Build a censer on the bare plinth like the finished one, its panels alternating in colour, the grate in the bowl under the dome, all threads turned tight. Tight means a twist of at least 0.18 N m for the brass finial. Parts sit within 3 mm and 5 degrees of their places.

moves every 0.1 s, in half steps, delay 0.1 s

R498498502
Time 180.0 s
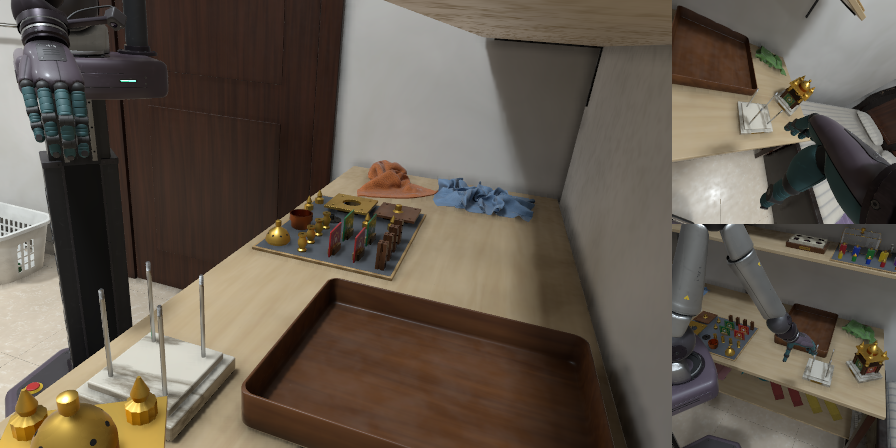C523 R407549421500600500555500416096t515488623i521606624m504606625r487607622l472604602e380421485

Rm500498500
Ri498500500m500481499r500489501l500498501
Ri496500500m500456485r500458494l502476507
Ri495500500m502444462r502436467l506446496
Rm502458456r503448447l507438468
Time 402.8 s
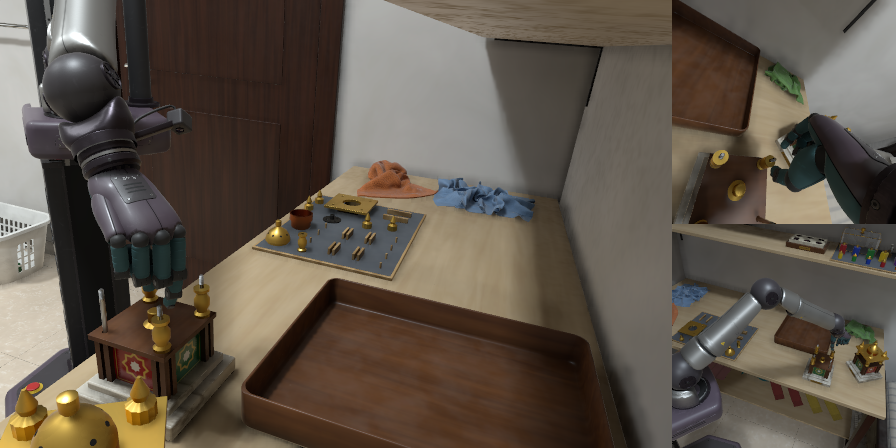C523 R456574368500600500575500433018t515524624i515570626m506544574r490540566l479540560e403481457

R527476617500488500500
R531504633500488500500t500499500i500501500
R534518639500486500500
R534524641500488502500
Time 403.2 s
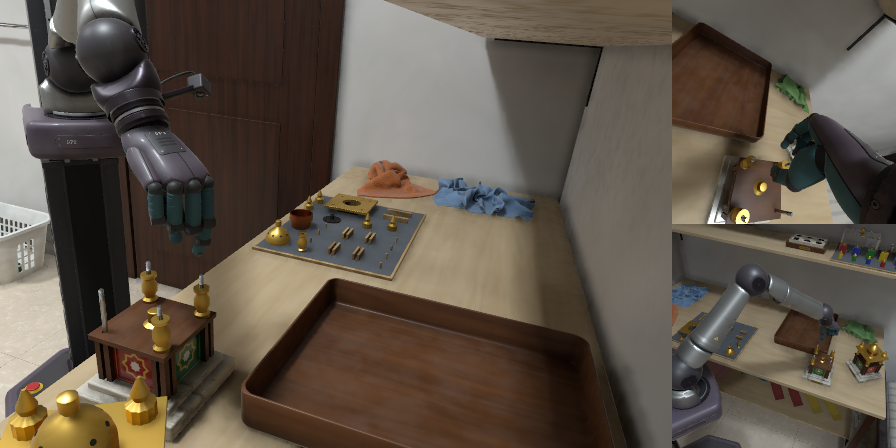C523 R460568385501600500578499438018t515524624i515570626m506544574r490540566l479540560e402470467

R532526639500488502500
R532528639502488500500t500499500
R532528637502488500500
R532530637502486500500
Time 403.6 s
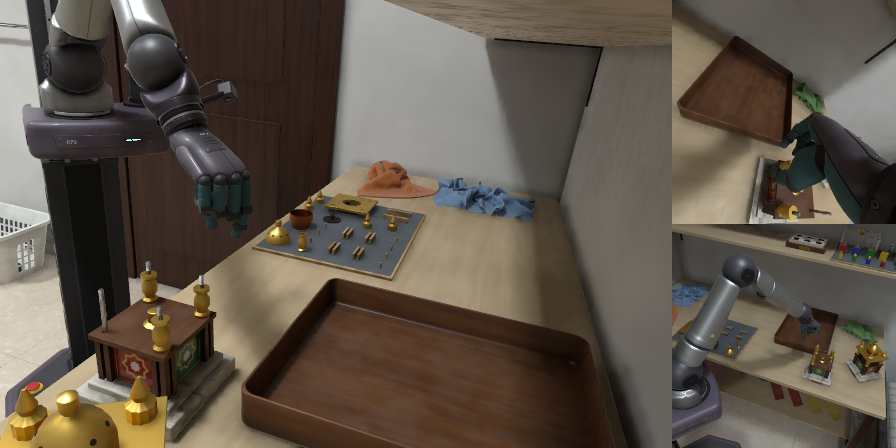C523 R466572408500600500582500443019t515523624i515571626m506544574r490540566l479540560e401464476

R532530637500486500500
R532532637500488500500
R532534637
R532536637500496500500
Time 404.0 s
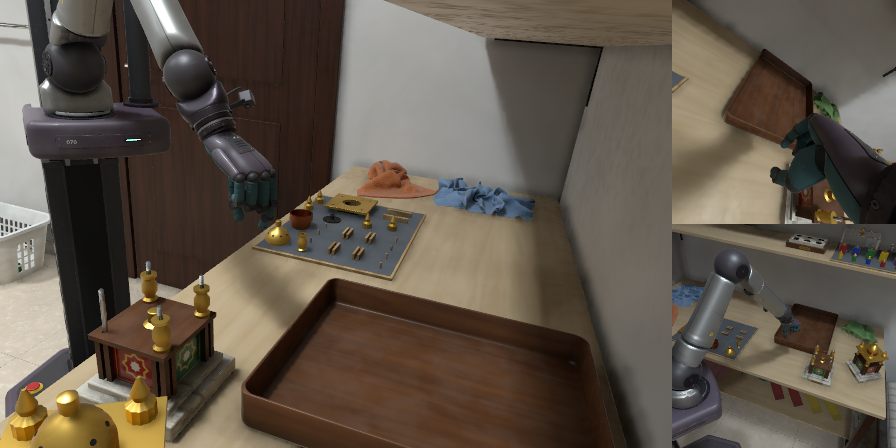C523 R472577431500600500586500450020t515523624i515571626m506544574r490540566l479540560e400461480

R532536637500496500500
R532538637
R532538635500496500500e537510533
R532540635
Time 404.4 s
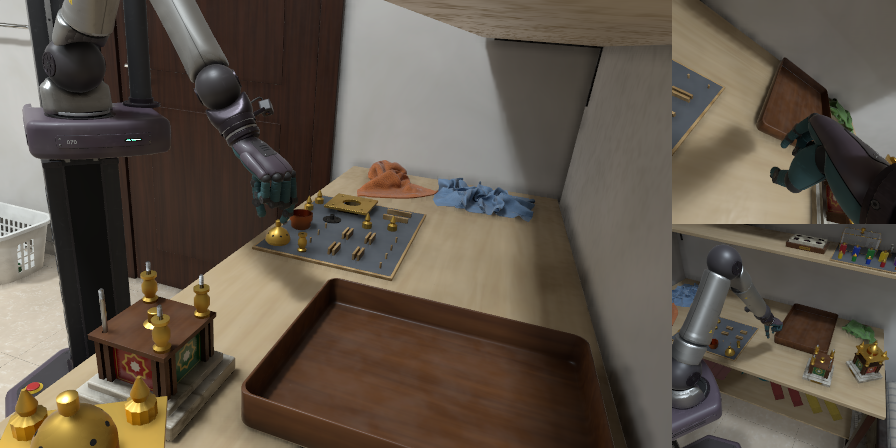C523 R479584456500600500588500452020t515523624i515571626m506544574r490540566l479540560e406461488

R531542633500496500500
R531542633
R531542633
R528544627502498500500
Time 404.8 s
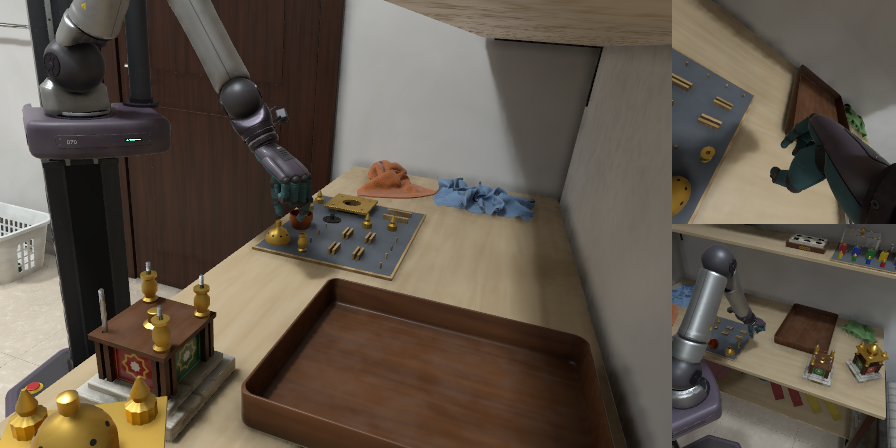C523 R484591475500600500588500453020t515523624i515571626m506544574r490540566l479540560e412464492

R524548612500496500500
R518550582
R509552549
R503542522
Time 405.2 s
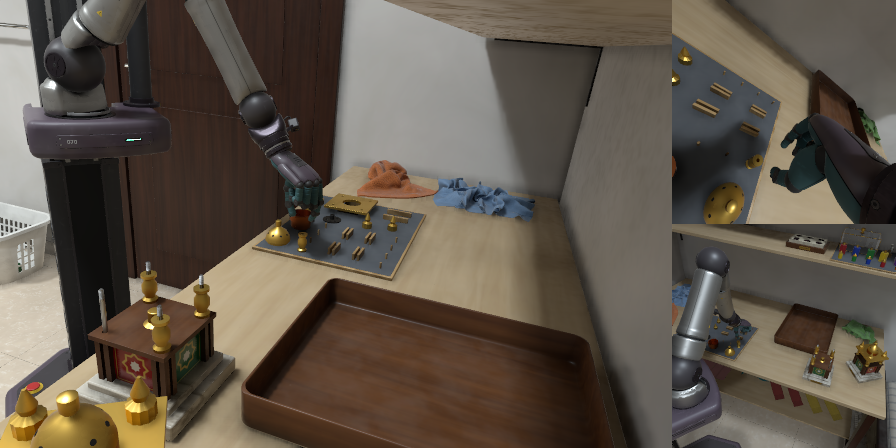C523 R488600495500600500589500455020t515523624i515571626m506544574r490540566l479540560e422471499

R499526506
hold
hold
hold
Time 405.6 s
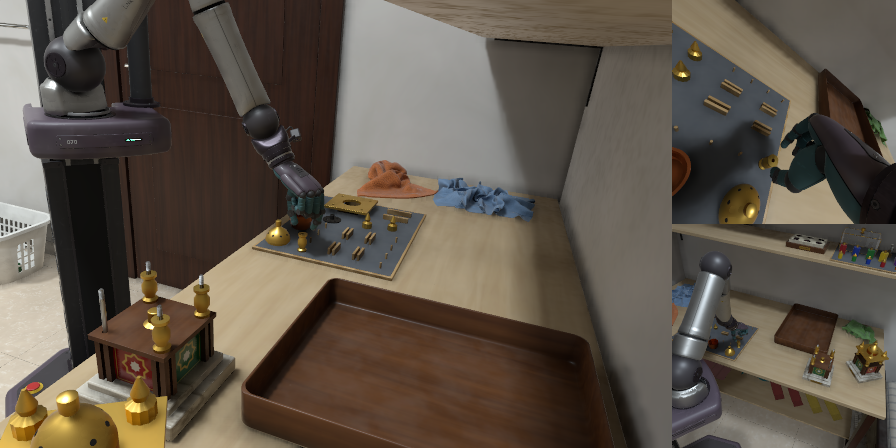C523 R489604497500600500589500455020t515523624i515571626m506544574r490540566l479540560e424473498

hold
hold
hold
R498498498
hold
hold
hold
hold
R496498501
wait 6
R498508500
R498518500
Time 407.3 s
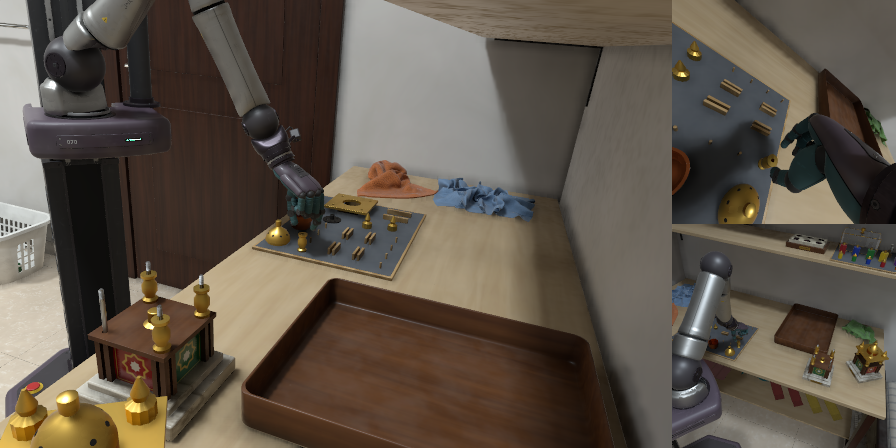C523 R489604497500600500589500455020t515523624i515571626m506544574r490540566l479540560e424473498

R498528500502500500500
R498530500
R498530502
R498526502
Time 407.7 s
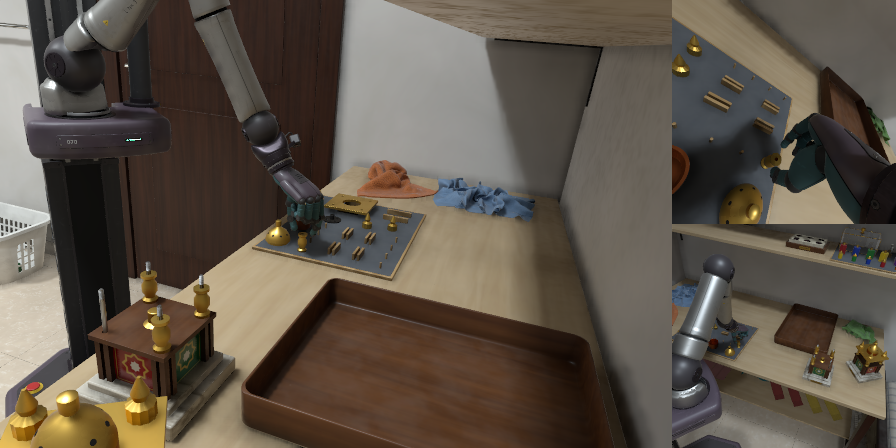C523 R489608496500600500589500455020t515523624i515571626m506544574r490540566l479540560e426476496

R496518501
hold
R496502501
hold
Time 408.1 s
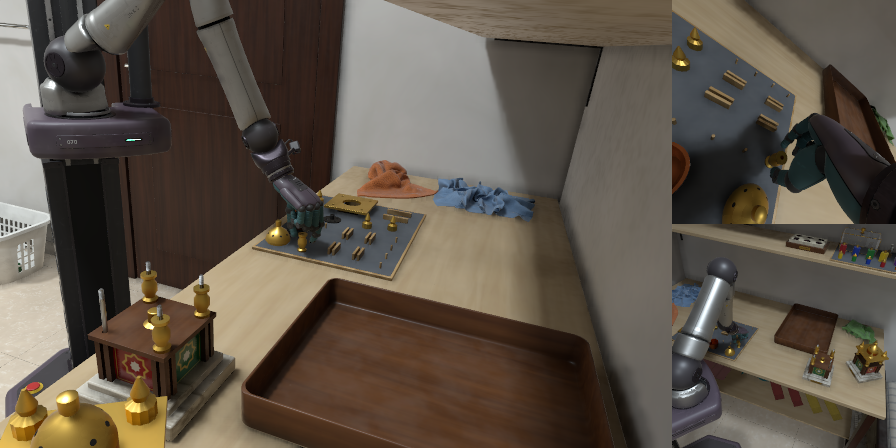C523 R489612497500600501589500455020t515523624i515571626m506544574r490540566l479540560e428479494

hold
Rt500505500i500494500
hold
Rt500505500i500494500
Rt500504500i500494500
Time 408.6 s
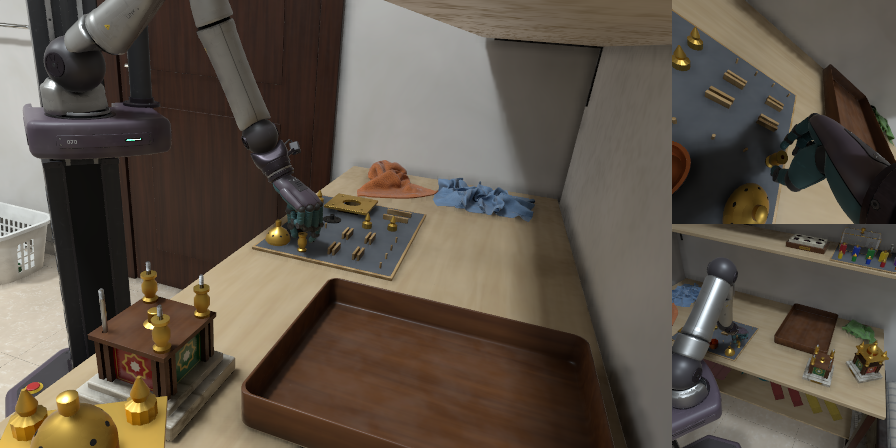C523 R489612497500600501589500455015t515526624i515567626m506544574r490540566l479540560e428479494

Rt500504500i500494500
Rt500504500i501494500
Rt500501500i500498500
Rt501505499i501494498m500500499r500500499l500500499
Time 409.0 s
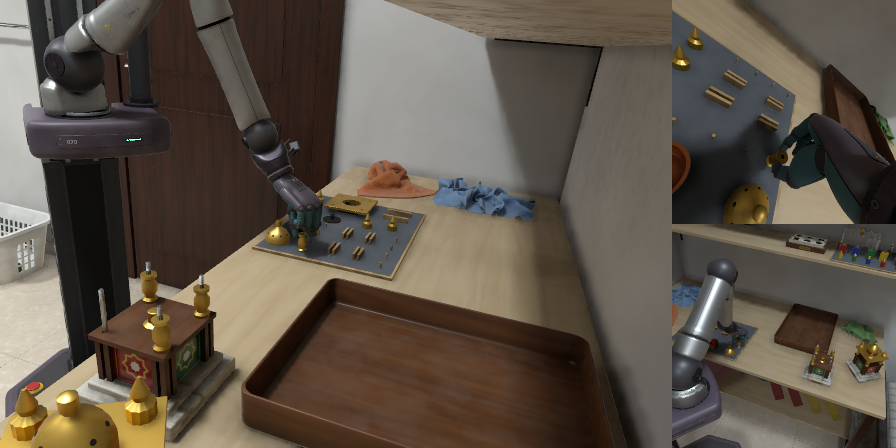C523 R489612497500600501589500455009t515529625i515562626m506544574r490540566l479540560e428479494

Rt501509497i501490496m500500497r500500497l500500497
Rt502512496i502488496
Rm500500497r500500497
Rt502513497m500500497r500500497l501501498
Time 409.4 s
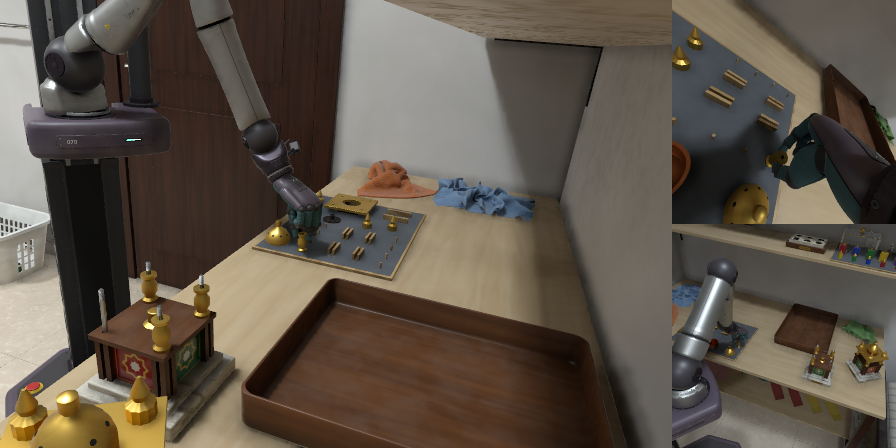C523 R489612497500600501589500455007t515529624i516560625m506544572r490540564l479540557e428479494

R498490500t501512497m500500497l501501498
R498474500m500500497r500500497l501501498
R498462500m500500497r500500497l500500498
R496456501
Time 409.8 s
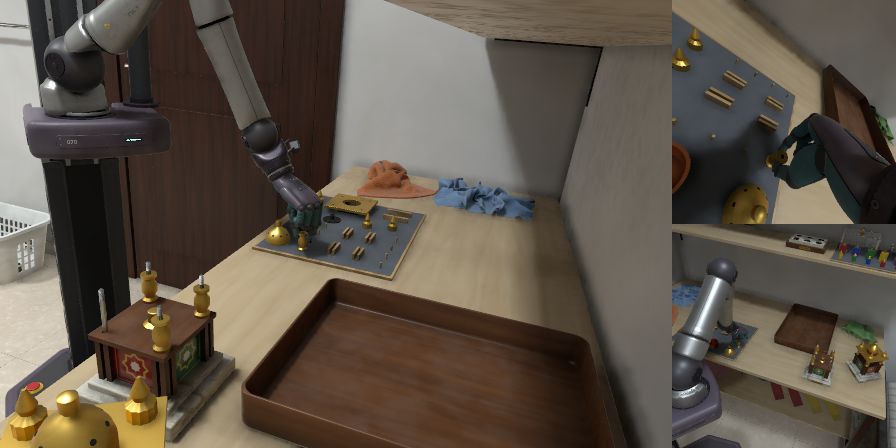C523 R489610497500600501589500455007t515530624i516560625m506544568r490540560l479541555e427477496

R498462500m500500497r500501497l500500498
R498474500
Rm500500497l500501498
hold
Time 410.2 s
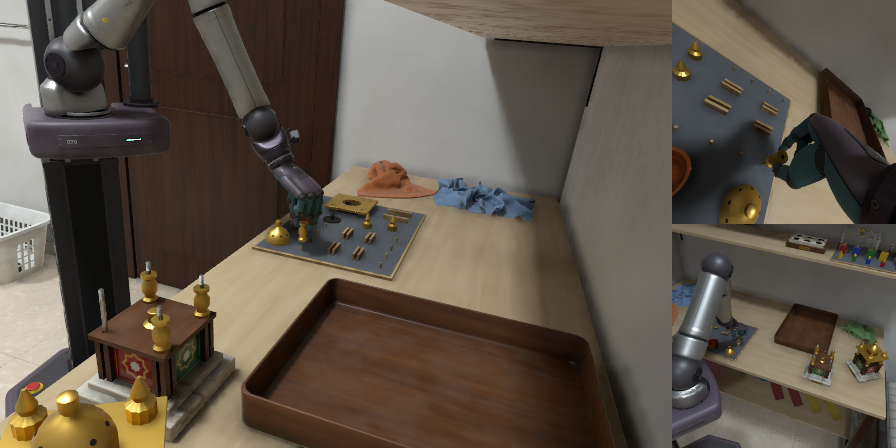C523 R489605497500600501589500455007t515530624i516560625m506544565r491541557l479541553e424474498

Rt502512497m500501498r499501499
hold
R496496501
R495478497r500502499
R490460487
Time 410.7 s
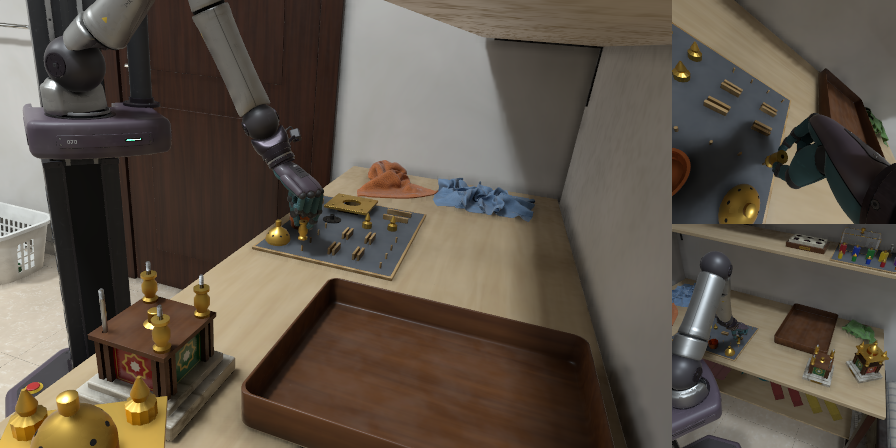C523 R489604497500600501589500455007t515530624i516560626m506545563r490541556l478542551e424473498

R478444457500504498500
R463440425500506500500
R453440396500508500500
R447442384500506500500
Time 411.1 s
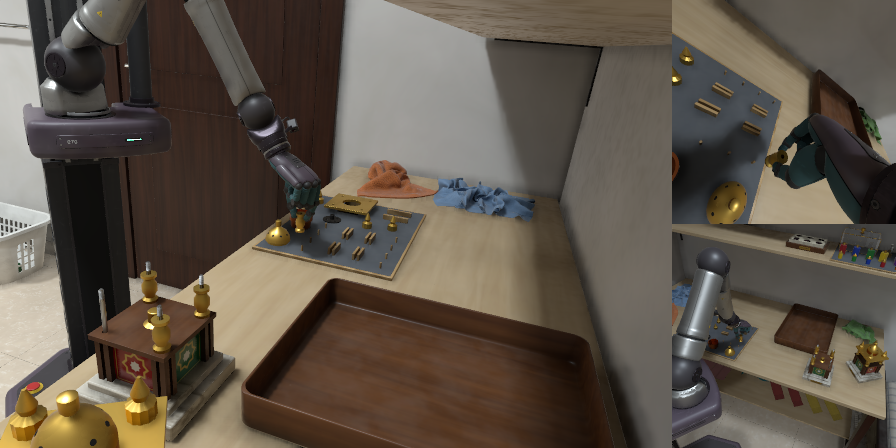C523 R485596489500600500588500453007t515530624i516560626m506545563r490543556l478542551e416465497

R444444379500508500500
R442446377500508500500
R444448377500508500500
R442452377500508500500
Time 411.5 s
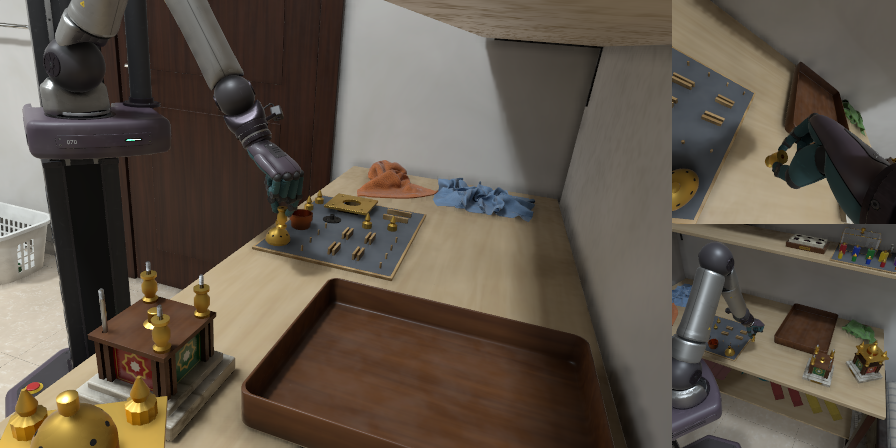C523 R477587469500600501586500450007t515530624i516560626m506545563r490543556l478542551e405459491

R442454375500508500500
R442454375500508500500
R441456373500508500500t503511497
R441458373500508498500
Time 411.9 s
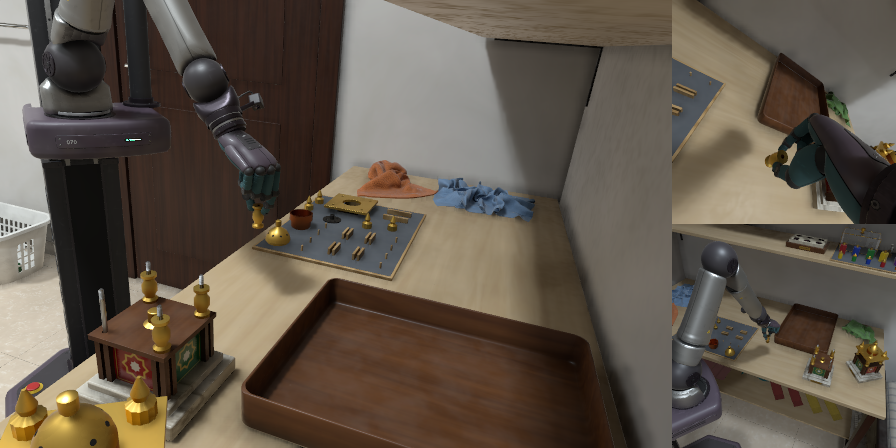C523 R468579448500600501584500446007t515530624i516560626m506545563r490543556l478542551e396456486

R441462373500508498500
R441462373500508498500
R441464371498508500500
R441468371498508500500e485508468
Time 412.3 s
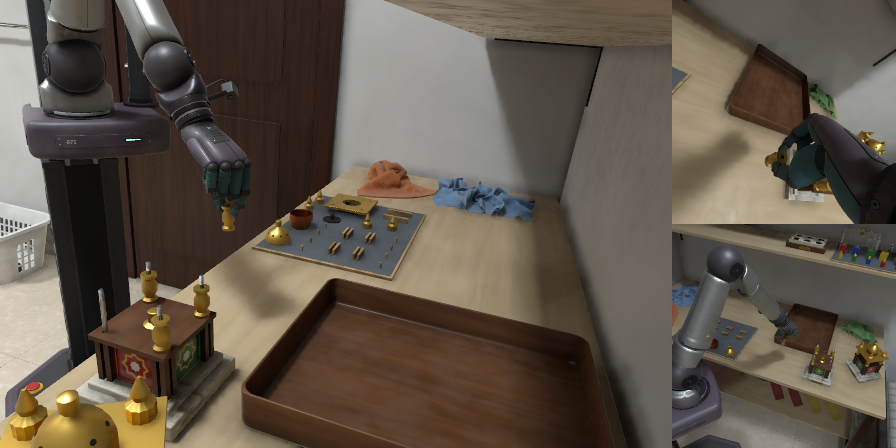C523 R460574430501600501582500443007t516530624i516560626m506545563r490543556l478542551e391456481

R441470371500508500500e491514465
R439474371500508500500e492518459
R439474369500508500500e491524455
R439476369500508500500e493528449
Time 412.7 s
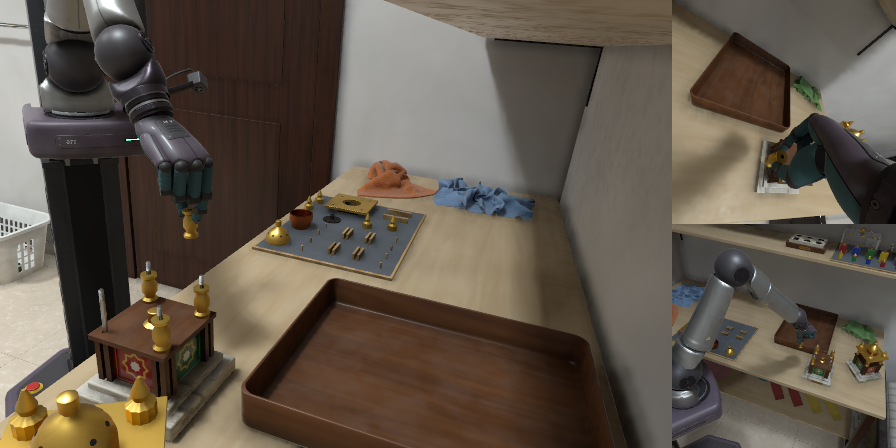C523 R451569408501600501579500439007t516530624i516560626m506545563r490543556l478542551e388458475

R439480369500508498500e494532444
R441484373500508498500
R447494386498508498500
R456506407
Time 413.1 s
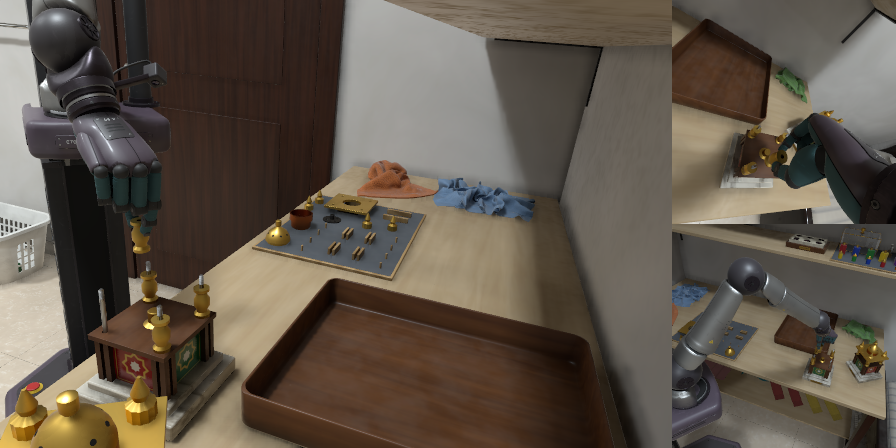C523 R440566384501600501576500435007t516530624i516560626m506545563r490543556l478542551e387464464

R471522441498504500500
R483532468
R495528491
hold
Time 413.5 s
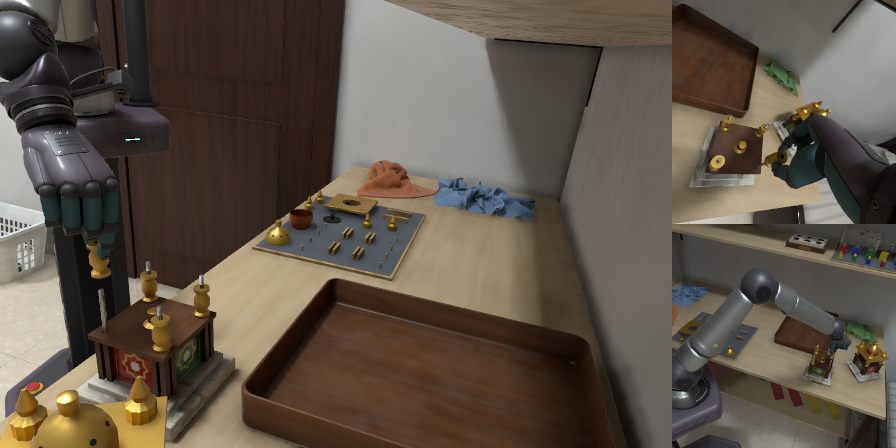C523 R436569374501600500575499433007t516530624i516560626m506545563r490543556l478542551e386469458

hold
hold
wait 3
R500498502
R501498504
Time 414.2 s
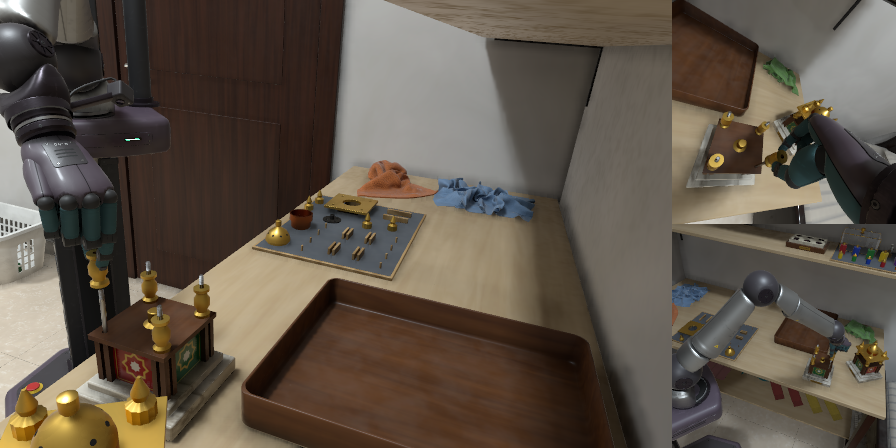C523 R436571374501600500574499433007t516530624i516560626m506545563r490543556l478542551e386469458

hold
hold
hold
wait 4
R498500500t500512497
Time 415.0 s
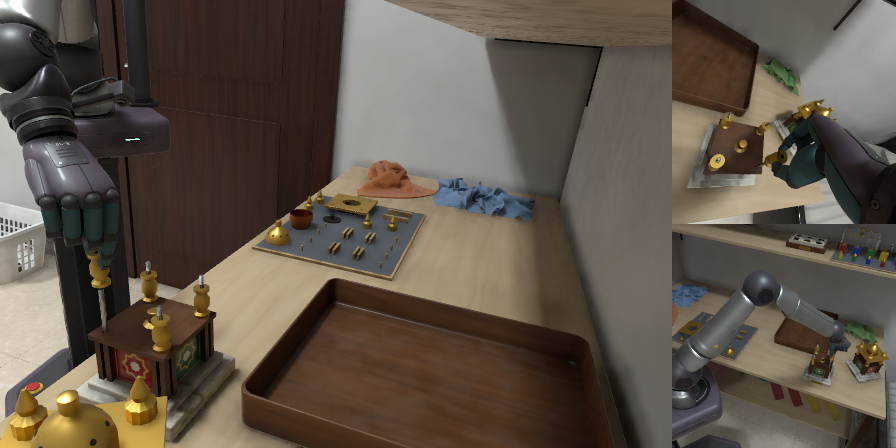C523 R436571374501600500574499433007t516530624i516560626m506545563r490543556l478542551e387469458

R498502498
R498506498500500502500
R498508498
R498510500
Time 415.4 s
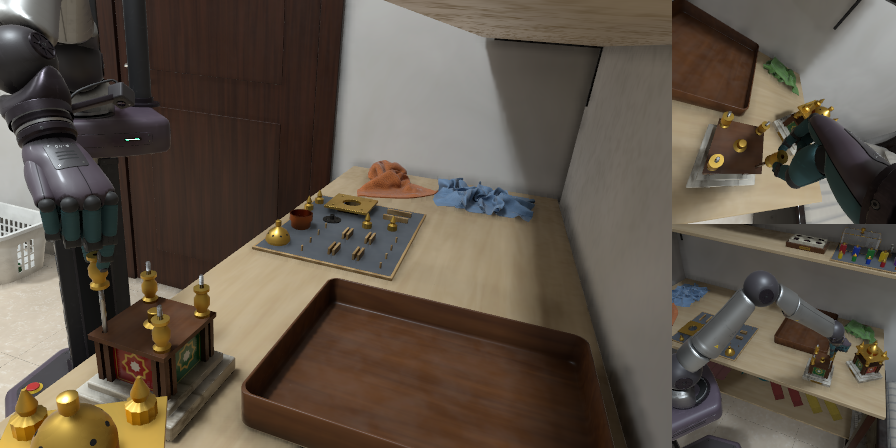C523 R436571374501600500574499433007t515530624i516560626m506545563r490543556l478542551e387470458

R498510502
R496510503
R498510502
R498508500t503512497
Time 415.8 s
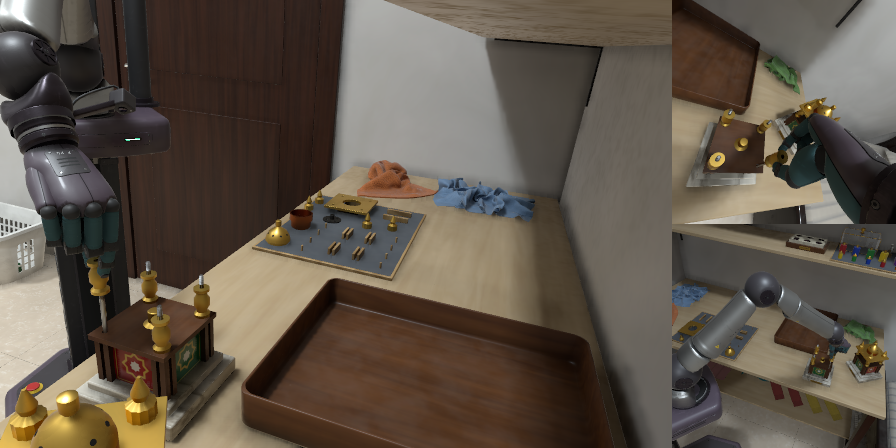C523 R436573374500600500574500433007t515530624i516560626m506545563r490543556l478542551e387470457

hold
hold
R498498502
hold
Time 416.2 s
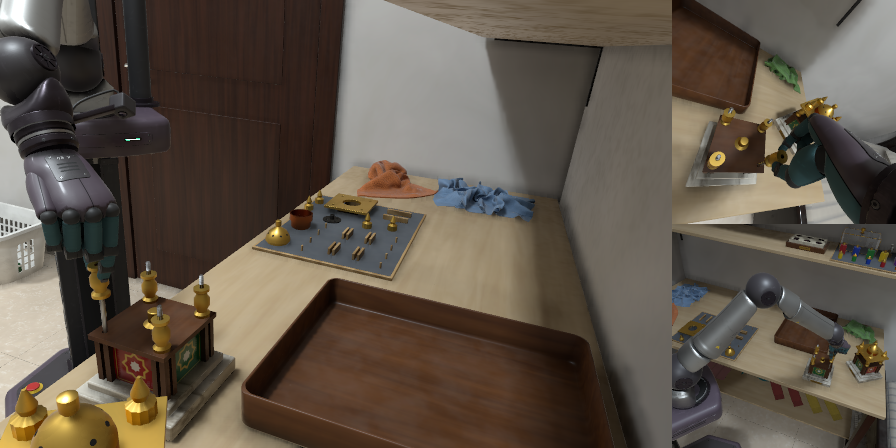C523 R436574374500600500574500433007t516531624i516560626m506545563r490543556l478542551e387471457

hold
R498508502
R498518502
R498534502
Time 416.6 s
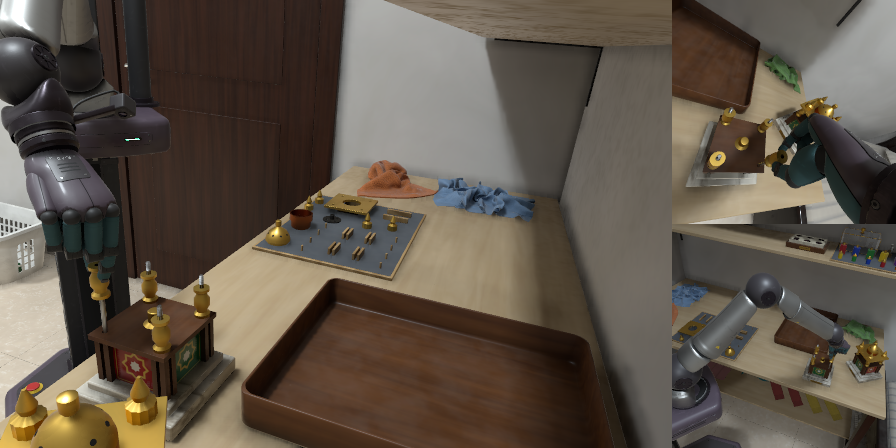C523 R436576374500600500574500433007t516531624i516560626m506545563r490543556l478542551e387471456

R498544500
R498552500
R498552500
R498542502
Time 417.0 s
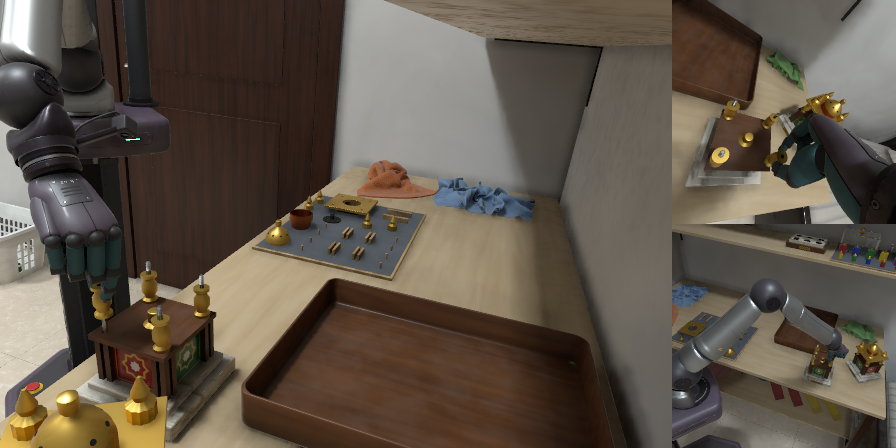C523 R436584374500600500575500433007t516530624i516560626m506545563r490543556l478542551e386475452

R498530502
hold
hold
hold
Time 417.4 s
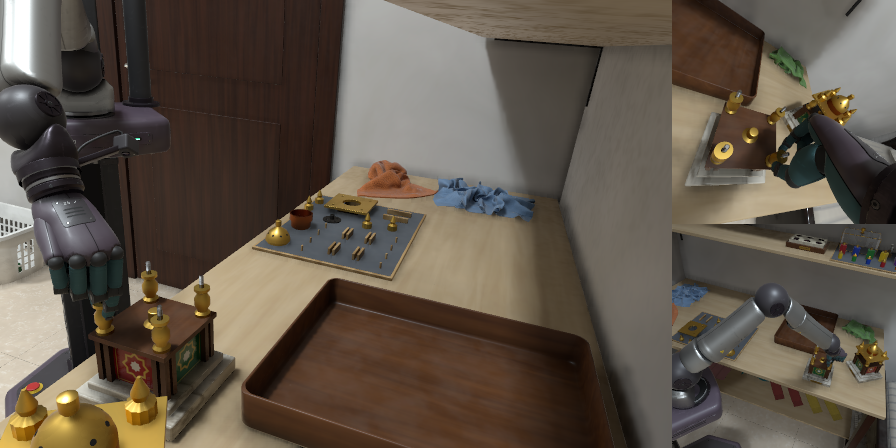C523 R436587374500600500574500433007t516530624i516560626m506545563r490543556l478542551e385477450

Rt500509498i501491498
Rt500503499i500497499
Rt500499500i500501500
R498500500t501497500i500503500
Rt501495500i500505500
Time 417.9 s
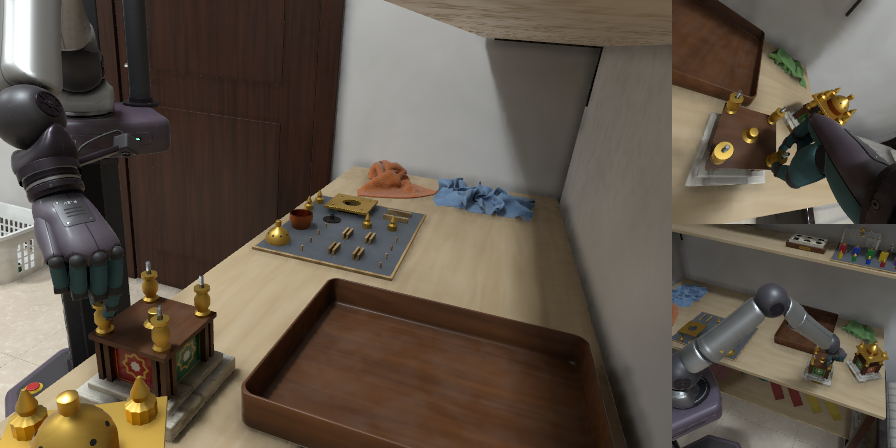C523 R436587374500600500574500433009t516529624i516561626m506545563r490543556l478542551e385477450

Rt500493500i500509500m500498503r500498504l500499502
Rt499496500i499506500m500499503l500498505
Rt499499500m500499507r500498507l500499504
Rm500500506
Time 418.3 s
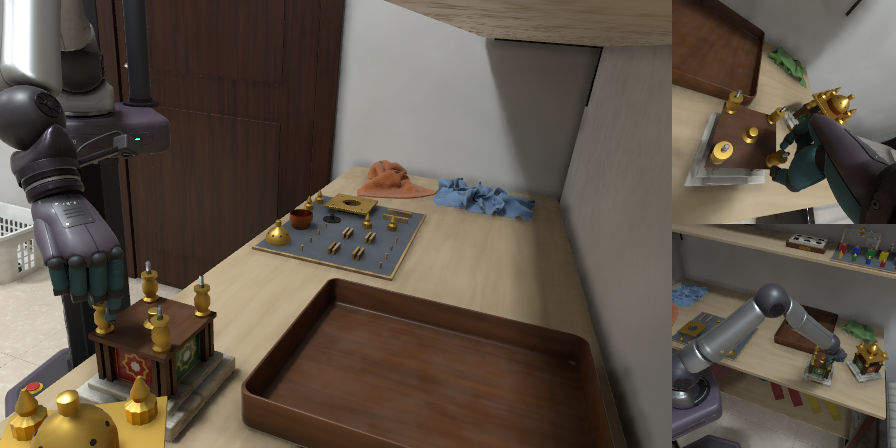C523 R436588374500600500574500433018t516523625i516569626m506544565r490541559l478540553e385477450

Rm500501505r500500504l501499503
Rm500501503r500500502
Rm500500502r500500502l501499503
Rm500500502r500500502
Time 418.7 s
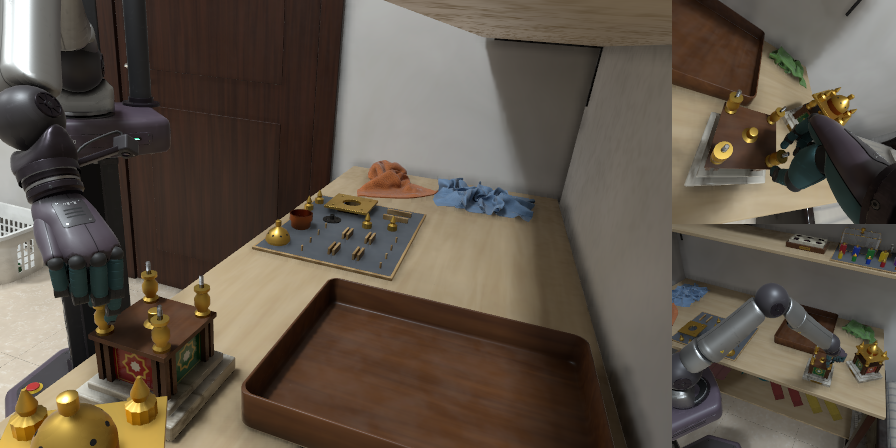C523 R436588374500600500574500433018t516524625i515570626m506544572r490541565l479539559e385477450

hold
Rm500500502l500500501
R498492502
R498476502
R498456502
R498438502
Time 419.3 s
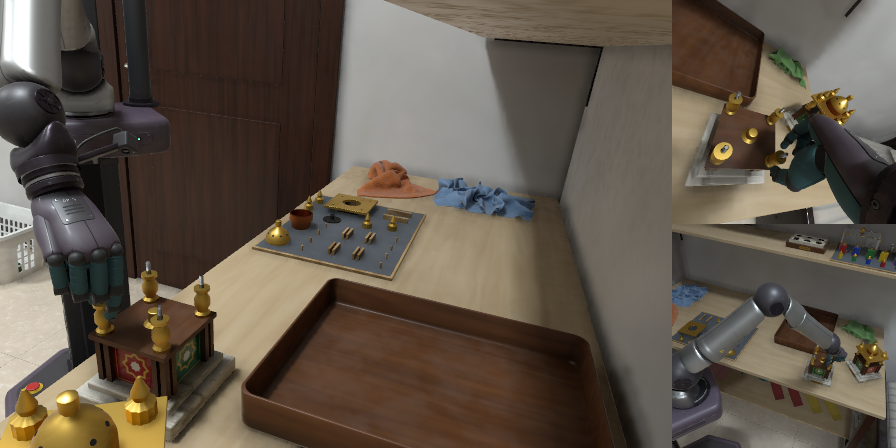C523 R436585374500600500574500433018t516524625i515570626m507544574r490541566l479539560e386476451

R498434500
R498440500
R498456500
hold
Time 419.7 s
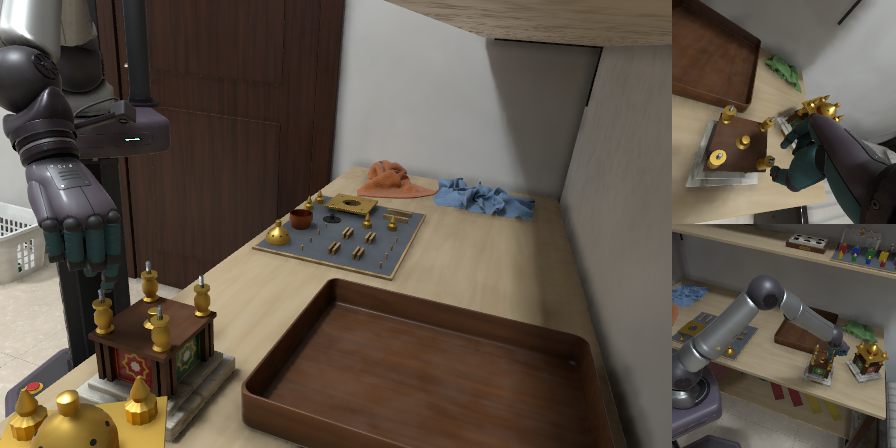C523 R436575374500600500574500433018t516524625i515570626m507544574r490541566l479539560e386471456

hold
hold
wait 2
Rt499493501i500510500m499501505r500499501
Rt498474500i500528497m498512524r499500513l500499505
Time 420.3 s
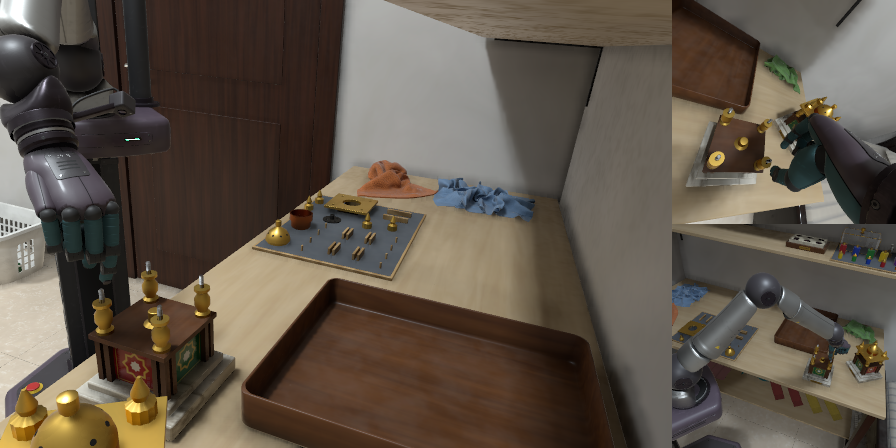C523 R436574374500600500574500433020t515523625i515571626m506544575r490540566l479539560e386471457

Rt498456493i502545490m497546540r497523541l499506529
Rt500453486i502545484m497577530r496566546l494539545
Rt499466485i506533484m499575509r497587524l490580524
Rt498480487i505518489r500563502l490577499
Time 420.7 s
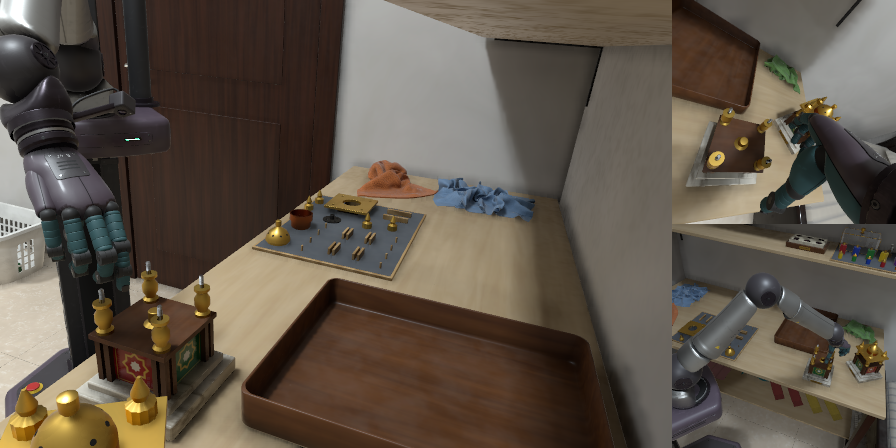C523 R436574374500600500574500433096t514473615i518622612m503613615r486596617l473574606e386471457

Rt501492493m501517493r502528492l497546482
Rt502496495r501512493l501513489
R498496502l501507492
R501482506
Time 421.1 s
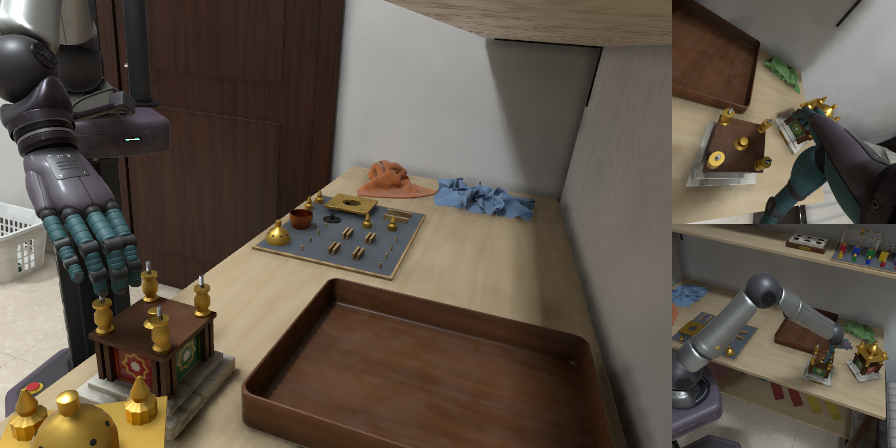C523 R436574374500600500574500433096t515464607i521630607m504630608r488628607l470621588e386471457

R504470516500496500500i500499500r500501500l500503497
R516474542500488498500e500478526
R529488575500478498500i500500501r500499501l500499501e494474527
R541504603500470500500t500503502i500499501m500499500e488474526
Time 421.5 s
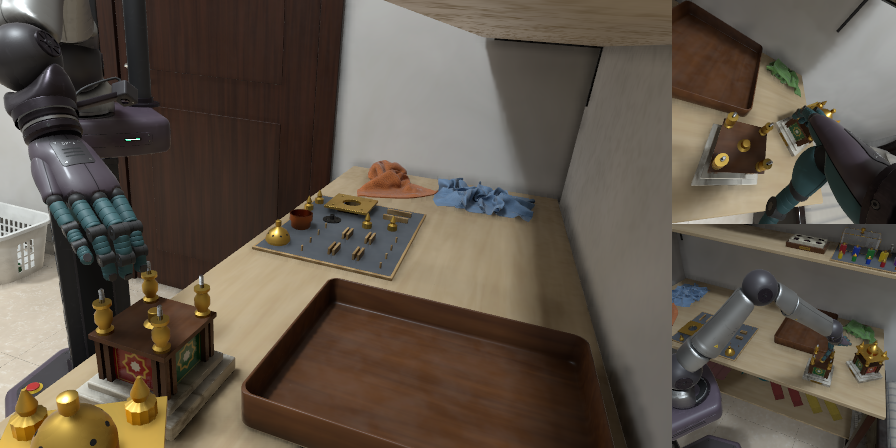C523 R437571377501600500577500436096t515464606i521629607m504630608r488630605l470624584e386469459

R548516620500466500500t500500501i500501500m501500500r500498501l500499501e483476523
R549520628500464500500t500502502i500498501m500499501
R551522632502462500500i500498502m500498503r500498502l501499501
R551522632502462500500i500498502m500499501r500499501
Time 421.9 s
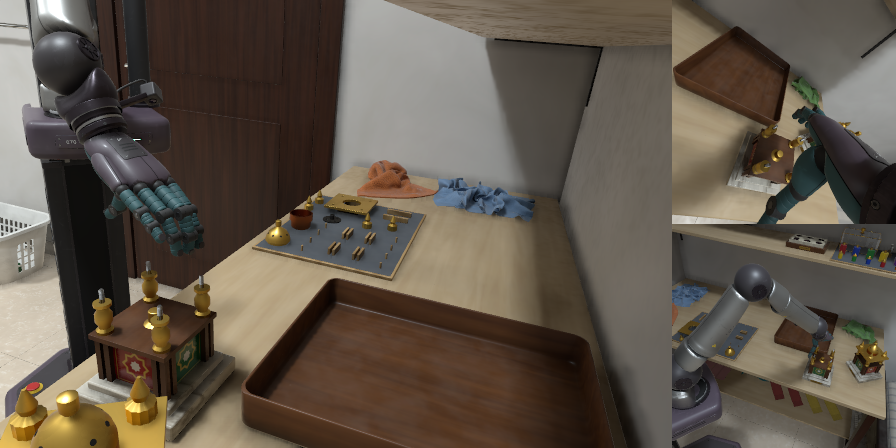C523 R445573396501600500587499452096t515466608i521628608m504630609r488629606l470623585e384464463

R551522632502462500500t500501502i500498502m500498503r500499501l501499501
R549522630500464500500t500502501m500499500
R549522630500464498500t500501502m500498502r500498501l500499501
R551520630500462498500t500502501i500498501m500499500
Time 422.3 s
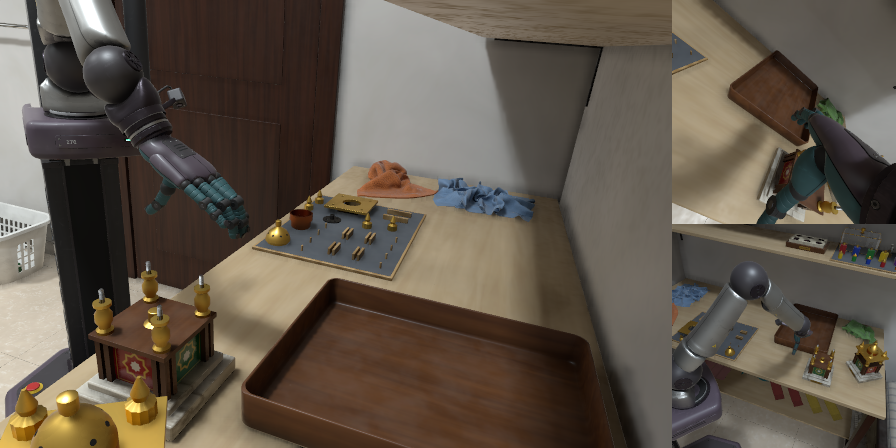C523 R454577418500600500596500471096t515467610i521626610m504627611r488628607l470622586e382462465

R551522632500462498500t500500501m500498502r500498502l500499501
R551522632500462500500t500501500i500498501m500499500r500499501l500499501
R551522632500464500500t500504502i500497502m500498501r500499501l501499502e529508502
R551522632502464500500t500501501i500501499m500499500r500499501e535510503
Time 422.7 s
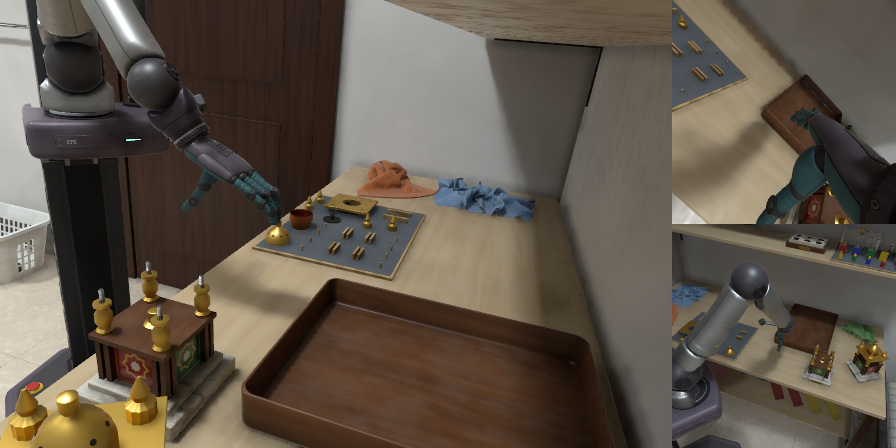C523 R464581442501600500600499495096t515469611i521624612m504625612r488625609l470621588e384463465

R551522632502462500500t500502501i500501500r500499501l501499502e541514502
R551522632502462500500t500499500i500500501m500499502e542516500
R549520630500462498500i500501500m500501500e549518503
R549520630500462498500t500503502i500498501m500499500e553520506
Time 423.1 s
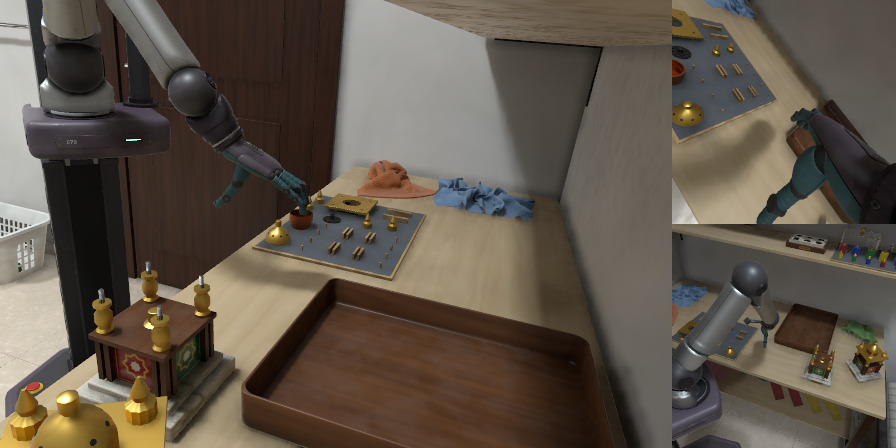C523 R473585464500600501599499517096t515470612i521624612m504625613r488625610l471620589e391465466

R549522630500464498500t500499499m500499500
R551522632500464500500t500502501i500497502m500498501
R551522632500464500500t500504503i500496503m500498502
R551520630500464500500t500506504i500496503m500498502
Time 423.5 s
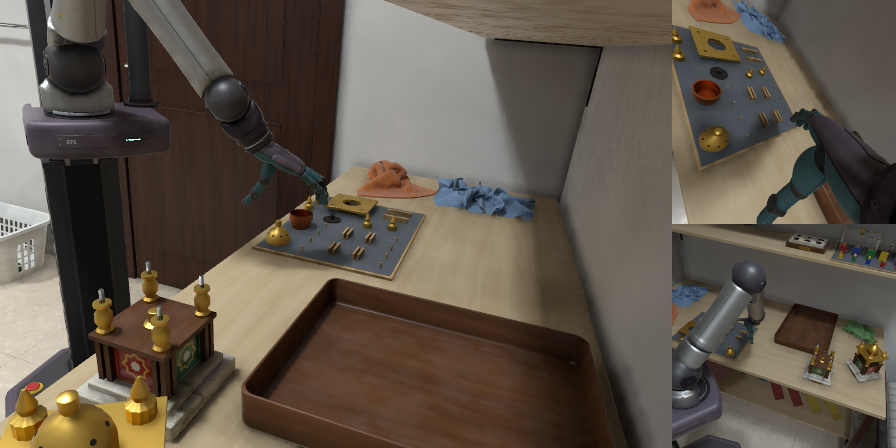C523 R481589485500600501593499537096t515472613i521621614m504623614r488625610l471620589e401469469

R549520630500462498500t500498499i500502499m500501500
R549520630502462498500
R549522630502462498500
R551522630500464500500
